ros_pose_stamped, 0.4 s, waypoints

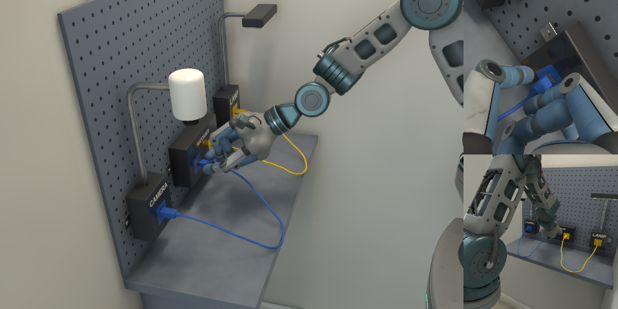R 646 -79 929, 79 30 -54, 36 -93 2, 32, tips 0 -25 158, -14 0 131, 0 26 158, 23 0 97. Base. Camera 208 717 1464, 38 -78 -50, -91 -40 -7
pose: {position: {x: 0.6458, y: -0.0792, z: 0.9293}, orientation: {x: -0.860, y: -0.167, z: -0.475, w: 0.082}}
gripper: {position: 0.0319}
thumb: {thumb_x: 0.0000, thumb_y: -0.0250, thumb_z: 0.1579}
index: {index_x: -0.0141, index_y: 0.0000, index_z: 0.1310}
middle: {middle_x: 0.0000, middle_y: 0.0259, middle_z: 0.1577}
ring: {ring_x: 0.0229, ring_y: 0.0000, ring_z: 0.0971}
base: {forward: 0.0000, left: 0.0000, turn_left: 0.000}

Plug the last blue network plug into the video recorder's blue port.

pose: {position: {x: 0.6283, y: -0.0797, z: 0.9225}, orientation: {x: -0.921, y: -0.044, z: -0.385, w: 0.020}}
gripper: {position: 0.0313}
thumb: {thumb_x: 0.0000, thumb_y: -0.0240, thumb_z: 0.1579}
index: {index_x: -0.0165, index_y: 0.0000, index_z: 0.1288}
middle: {middle_x: 0.0000, middle_y: 0.0260, middle_z: 0.1576}
ring: {ring_x: 0.0233, ring_y: 0.0000, ring_z: 0.0988}
base: {forward: -0.0001, left: 0.0000, turn_left: 0.000}
